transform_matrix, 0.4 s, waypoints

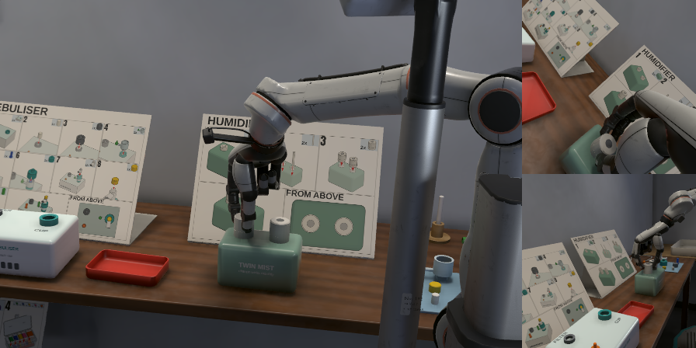R 425 375 135, -1 -2 -100, 98 20 -1, 29, tips 21 40 176, 34 90 178, 8 90 177, -14 58 84, -30 58 76. Camera -992 378 688, 95 -2 -31, -1 -100 5
matrix: -0.198 0.980 -0.006 0.425 0.980 0.198 -0.019 0.375 -0.018 -0.010 -1.000 0.135; gripper: 0.029; thumb: 0.021 0.040 0.176; index: 0.034 0.090 0.178; middle: 0.008 0.090 0.177; ring: -0.014 0.058 0.084; little: -0.030 0.058 0.076

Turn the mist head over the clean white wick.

matrix: -0.622 0.783 0.000 0.424 0.783 0.622 -0.003 0.375 -0.002 -0.002 -1.000 0.135; gripper: 0.015; thumb: 0.025 0.074 0.164; index: 0.031 0.071 0.172; middle: 0.008 0.073 0.170; ring: -0.014 0.060 0.080; little: -0.031 0.059 0.072
